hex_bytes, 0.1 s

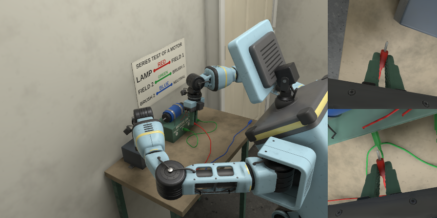R 70 779 1262, -11 99 -13, 65 17 74, 11. L -134 779 996, 0 100 0, 54 0 84, 11. Base. Camera 872, -5 48 88, 100 10 0

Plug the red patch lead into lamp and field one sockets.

8057F88058058017E9FFF80A8038078007FE817FFF800800800
